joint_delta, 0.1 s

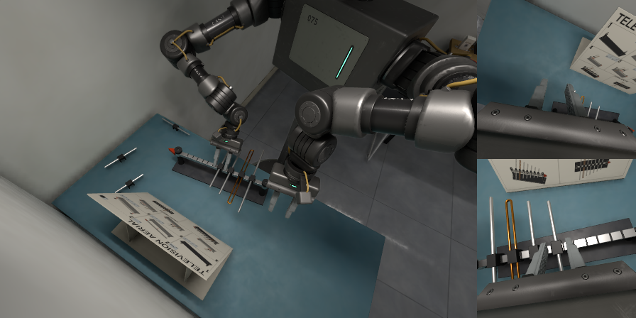R joints 67 23 -105 117 -50 -59 -45, 454 -58 109, 50 28 -82, 49 -87 0, 34. L joints 119 25 -124 127 -70 -8 36, 491 241 311, 30 16 -94, 49 -87 0, 34. Torso joints 858. Base. Camera 745 313 861, -40 -39 -83, -77 63 8

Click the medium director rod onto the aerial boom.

R517504508522461508536500 B500500500
